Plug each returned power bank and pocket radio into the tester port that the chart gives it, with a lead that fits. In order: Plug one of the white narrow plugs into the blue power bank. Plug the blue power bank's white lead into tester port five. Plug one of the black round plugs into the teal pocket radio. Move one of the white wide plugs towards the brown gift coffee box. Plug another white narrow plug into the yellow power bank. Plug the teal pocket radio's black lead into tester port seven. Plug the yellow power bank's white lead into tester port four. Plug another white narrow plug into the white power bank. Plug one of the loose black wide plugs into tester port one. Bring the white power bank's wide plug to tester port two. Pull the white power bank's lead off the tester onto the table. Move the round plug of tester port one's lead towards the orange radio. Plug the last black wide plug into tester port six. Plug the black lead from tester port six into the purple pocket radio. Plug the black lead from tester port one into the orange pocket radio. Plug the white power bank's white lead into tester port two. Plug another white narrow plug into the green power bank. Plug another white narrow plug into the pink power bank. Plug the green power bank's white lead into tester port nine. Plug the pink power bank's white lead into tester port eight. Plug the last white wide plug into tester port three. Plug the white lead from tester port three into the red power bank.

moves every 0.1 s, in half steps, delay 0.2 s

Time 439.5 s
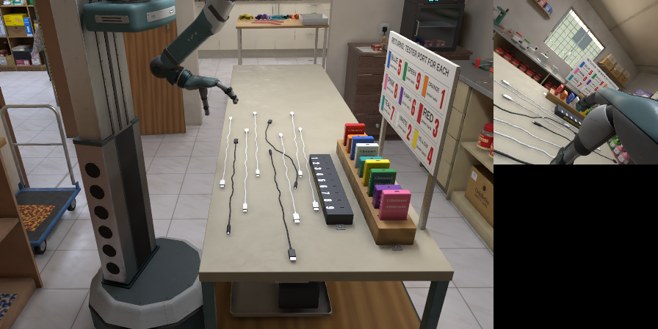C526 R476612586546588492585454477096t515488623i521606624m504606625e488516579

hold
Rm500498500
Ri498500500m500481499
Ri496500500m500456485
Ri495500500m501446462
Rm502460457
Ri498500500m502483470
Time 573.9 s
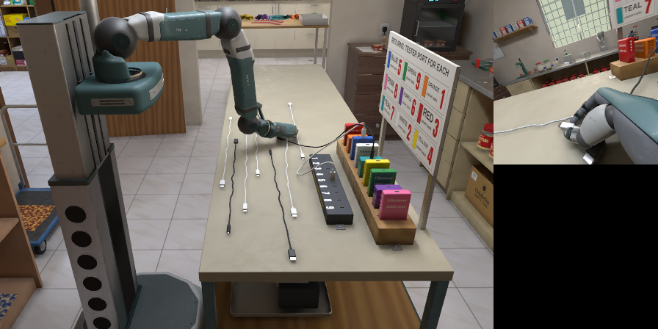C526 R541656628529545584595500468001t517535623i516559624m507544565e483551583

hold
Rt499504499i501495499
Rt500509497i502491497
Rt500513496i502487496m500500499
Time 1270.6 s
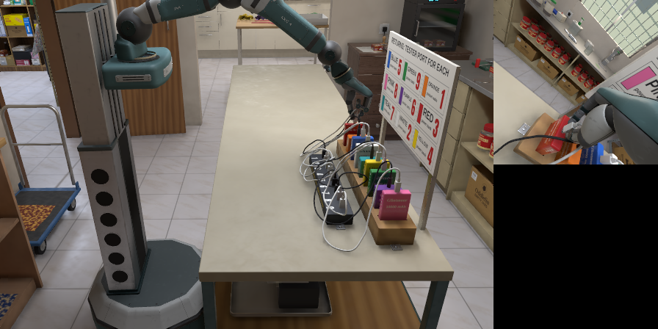C526 R591619577497600497600503491000t511535624i518555626m507545563e488522588

hold
hold
R500504500t505518494i501481492
R500502500t505516495i501484493
Rt504513496i497486494
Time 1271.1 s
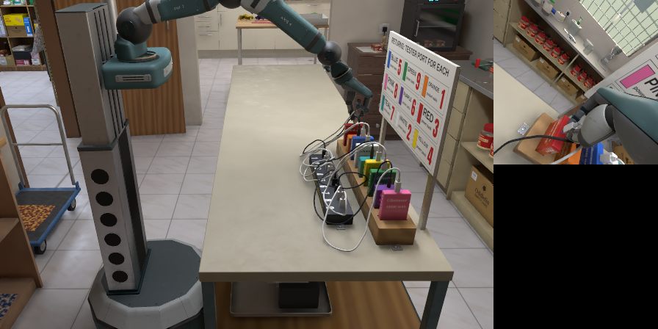C526 R591620577497600497599503490000t511535624i519555626m507545563e488522588

R499500502t505511497i494489495
Rt506510497i499488495
Rt506511497i502488496
R502500500t505511497
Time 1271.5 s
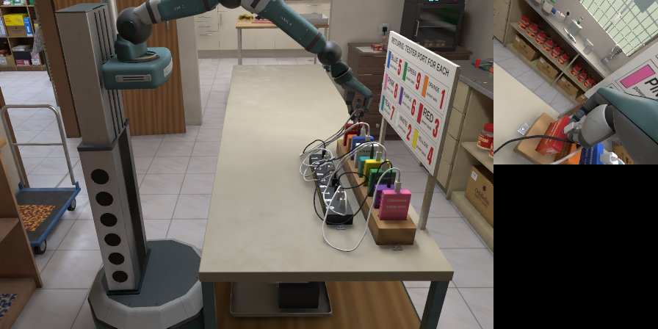C526 R591619577497600497599503490001t510535624i516556626m507545563e488521588

Rt505511497i502489496
Rt504510497i501489496
hold
hold
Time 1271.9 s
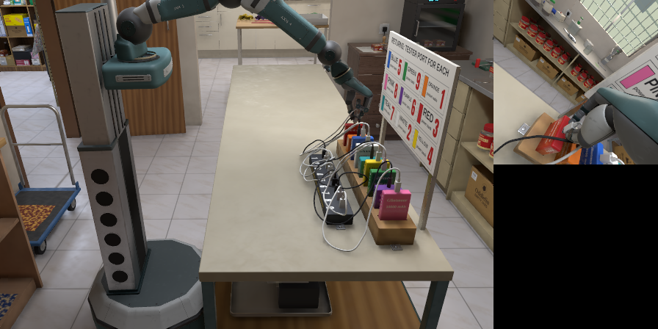C526 R591619577497600497599503490001t512534624i517556626m507545563e488521588

hold
Rt503510498
R500500500502504500500t503514496i502486495
R500498498507510496500t504516495i503484494
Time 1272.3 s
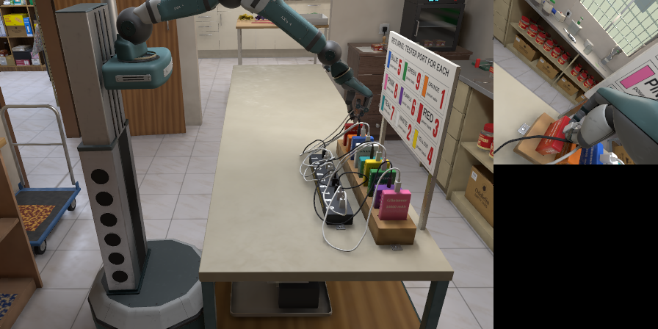C526 R591619577497600497599503490002t513534624i516556626m507545563e488521588

R499498494510516491500t504517495
R497500495510516491500i503484494
R497500495510516491500
R499502496510516491500
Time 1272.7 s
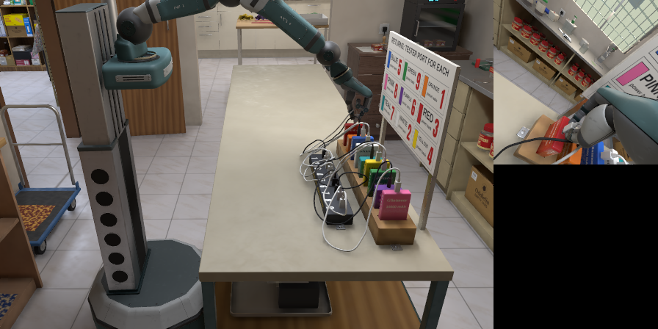C526 R591619577501600503598500482001t513534624i517555626m507545563e488520588

R499502496509514494500
R499502496505508497500
hold
hold
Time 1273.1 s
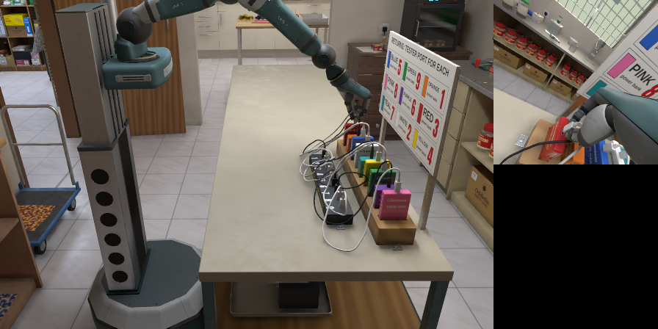C526 R591619576506599509596496472001t513534624i517556626m507545563e487518587

R499502502498498500500
R499502502496496501500
Rt504515495i502484494
R500504500
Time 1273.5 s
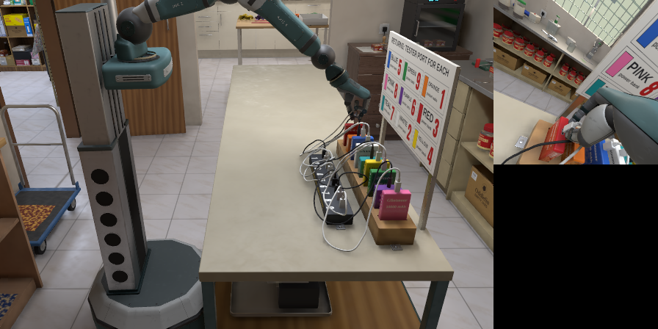C526 R591619576507599509596496472001t513535624i517556626m507545563e487518587

Rt504514496i502485494
R500506500
hold
hold
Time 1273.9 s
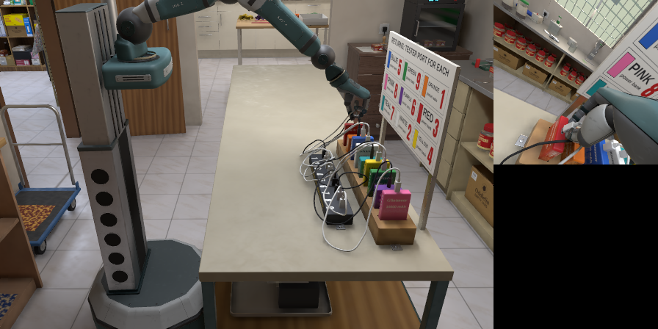C526 R591619576506599508596496473001t513534624i518556626m507545563e487518587

Rt503514496i500486495
hold
hold
R500502498
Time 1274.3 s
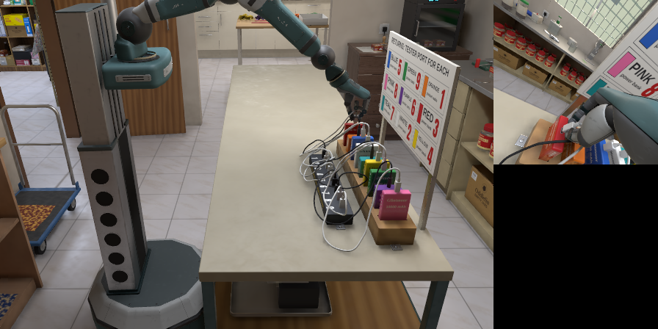C526 R591620576506599508596496473001t513534624i517556626m507545563e487519587

R499502496
R499502496
R497500497
R498502499
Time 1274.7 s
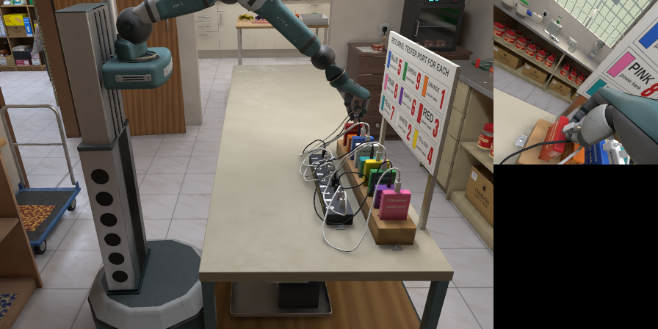C526 R591620576506599508596496473001t513534624i516556626m507545563e487518587

hold
R500504500
hold
hold
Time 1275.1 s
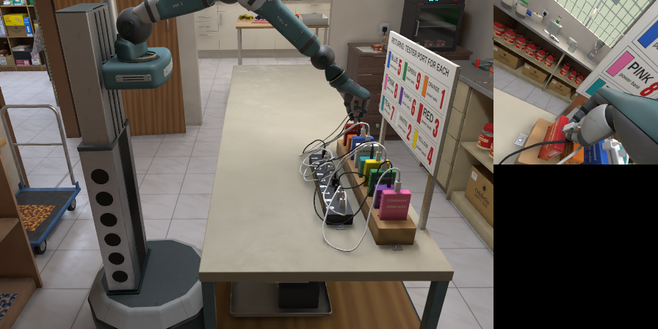C526 R591619576506599508596496473001t513534625i516556626m507545563e487518587

hold
R498500500498498500500
R499500502493490504500
R499502504489486507500
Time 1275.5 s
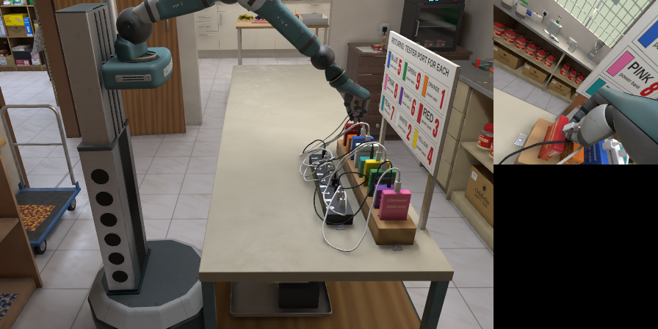C526 R591620576506599508596496473001t513534625i516556626m507545563e487518587

R499502504493490504500
R499504502
hold
hold
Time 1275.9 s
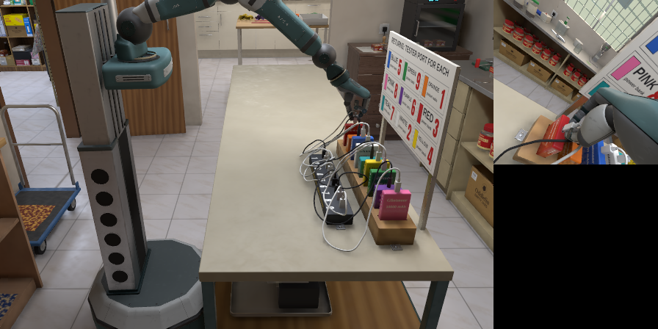C526 R590619576504600503598497481001t513534625i516556626m507545563e487519587

hold
Rt502512496i502487495
Rt502511497i502488496
R499504504t503510497i502489496
R500504506
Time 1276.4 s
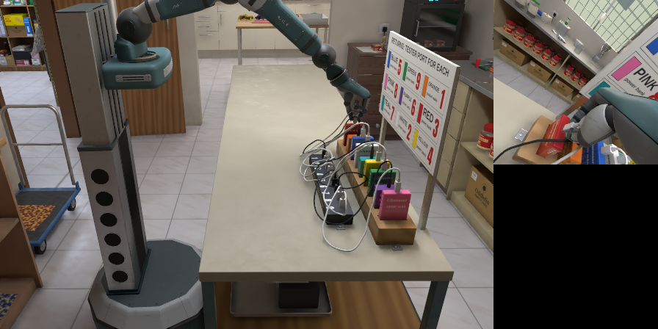C526 R590620576504600503598497481001t513534625i516556626m507545563e487519587

R500504508t502509498i502490497
R500502508
Rm500499501
R501504504500500500500
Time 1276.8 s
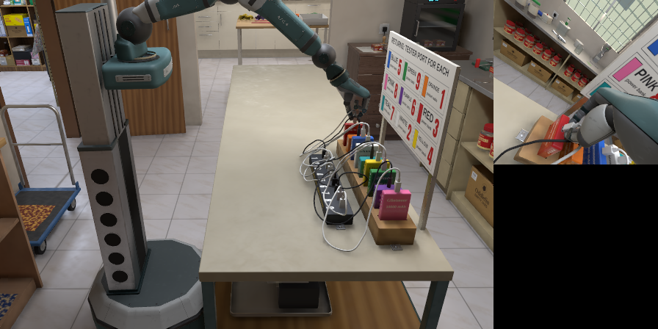C526 R590619577504600503598497481002t514533625i516556626m507545563e487518588

hold
hold
Rt502511497i501489496m500500501
R498504500500500502500t502516495i502484494
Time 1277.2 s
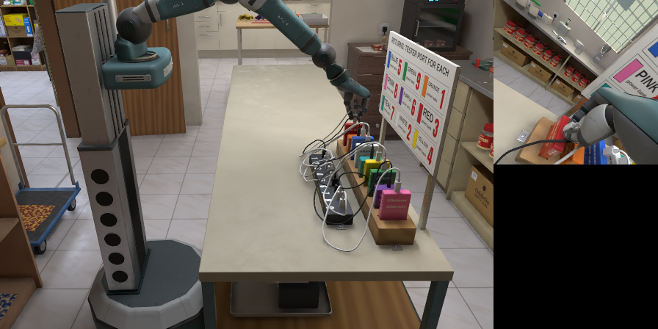C526 R591619578504600503598497481001t514533625i517556626m507544564e487519588

R500504500499498502500t503520493i503480492
R502504500497494505500m500500499
R500506500497494505500
R500508498497496503500m500501498
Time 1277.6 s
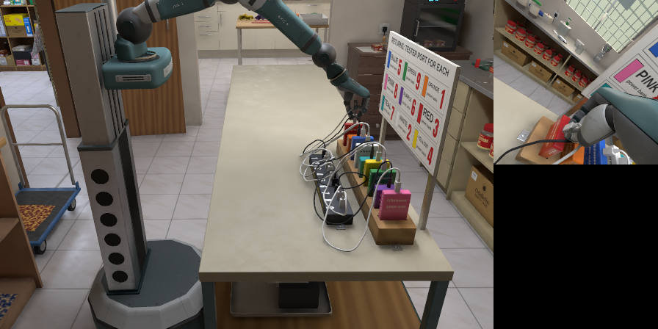C526 R591619577503600502598498482000t513534625i519555626m507544565e488519588

R500506498499498502500
hold
hold
hold
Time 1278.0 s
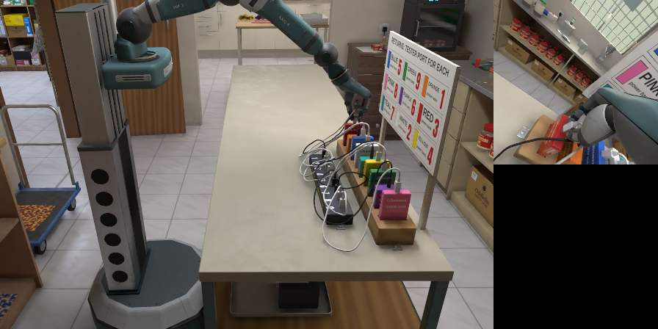C526 R591620577501600501599500485000t512536624i521555626m507545563e488520588

R496506501506510499500t505519493i499480491
R496506501513518495500
R496504499515522494500i501479491
R496504499517524494500
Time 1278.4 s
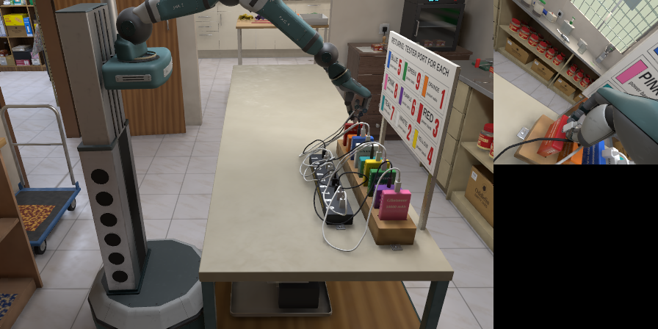C526 R591620577502600504598499480000t511535624i516555626m507545563e487519588

R498506499517524494500
R496506499515520494500
R498506500509512496500
hold
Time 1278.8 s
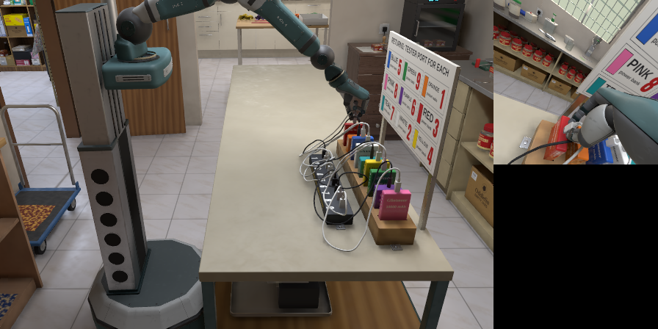C526 R590620577508599515593497464000t511535624i518555626m507545563e487518587

hold
R500504502
hold
R501504504
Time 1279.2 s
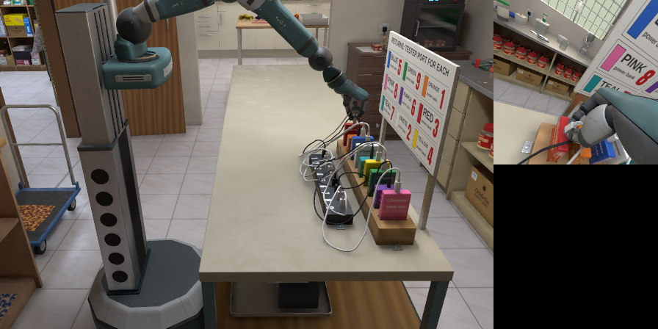C526 R590620577510598517592497461000t511535624i518555626m507545563e487517587

R500504506501500498500
hold
R501506504
hold
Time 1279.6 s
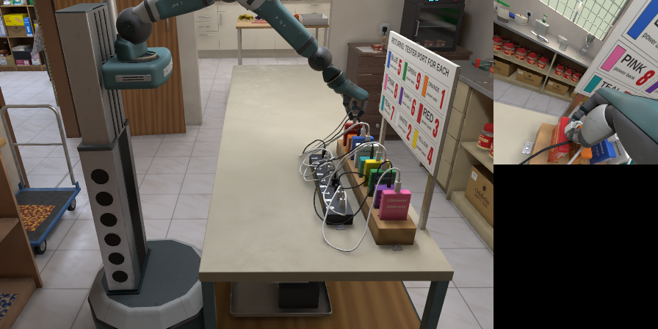C526 R590620578511598517592496461000t510536624i518555626m507545563e487517587

R500506502500500500500
hold
hold
hold
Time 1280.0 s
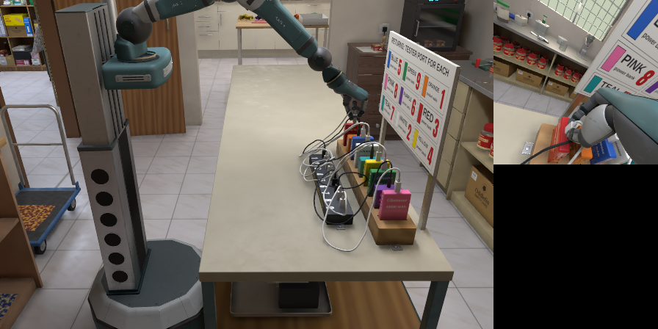C526 R590620578512598517592496461000t510536624i518555626m507545563e487517587

hold
R500502502
hold
R502502501
hold
R502504501
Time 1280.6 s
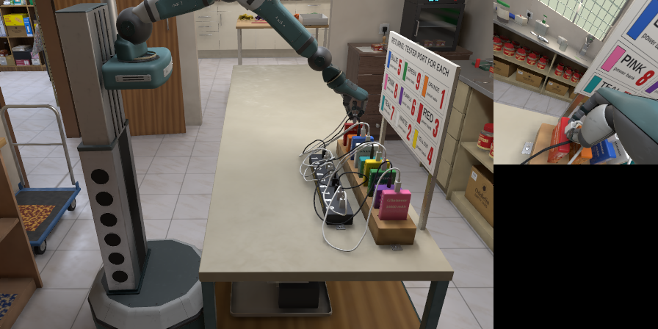C526 R590620578512598517592496461000t510536624i518555626m507545563e487517587

hold
hold
R500502502
R502500500
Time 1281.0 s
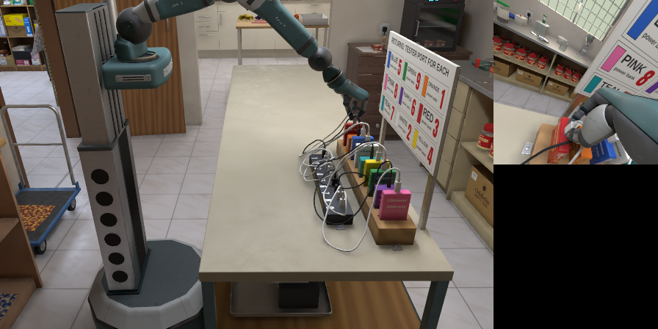C526 R590620578511598517592496461000t510536624i518555626m507545563e487517587

R501500498
R501498496
hold
hold
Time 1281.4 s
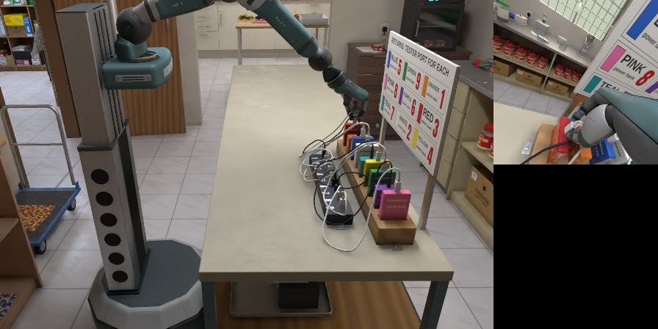C526 R590620577511598517592496461000t510536624i518555626m507545563e487517587

hold
R502500500502502500500
R502502500503504497500
R502502500503504497500
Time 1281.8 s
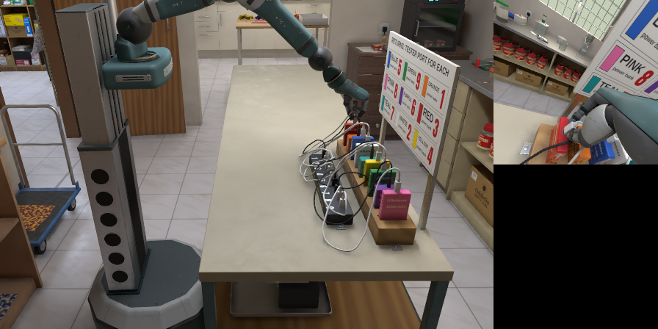C526 R591619577512598517592496461000t510536624i518555626m507545563e487517587

R500504502
hold
hold
hold
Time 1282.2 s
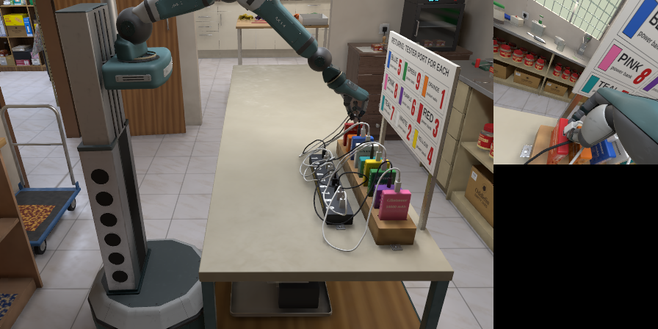C526 R591619577513597518591495458000t510536624i518555626m507545563e487517587

R500502500
R498500500
hold
R496500499
hold
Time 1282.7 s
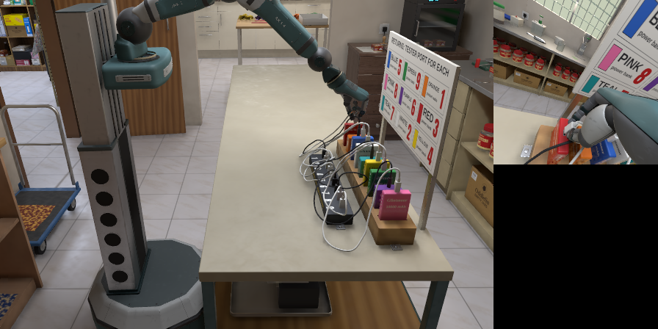C526 R591619577513597518591495458000t510536624i518555626m507545563e487517587

R500502500
hold
R500504502
hold
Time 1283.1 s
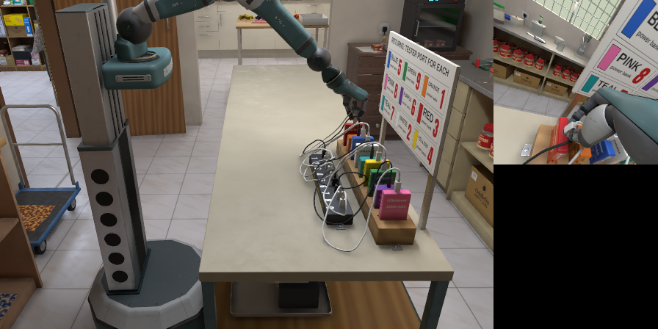C526 R590619577513597518591495458000t510536624i518555626m507545563e487517587

R500504502
R500504502
hold
hold
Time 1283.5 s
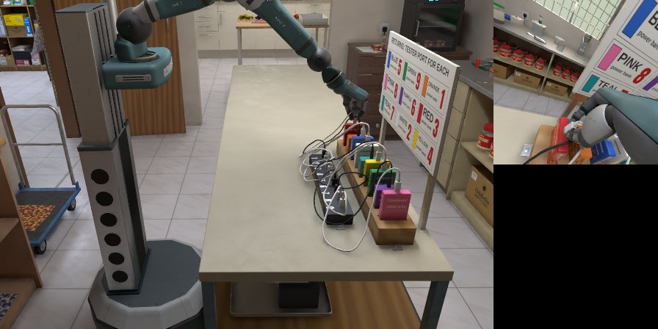C526 R590620577513597518591495458000t510536624i518555626m507545563e487517587

R500504502
R499504504
R500504506502500500500
R500506508
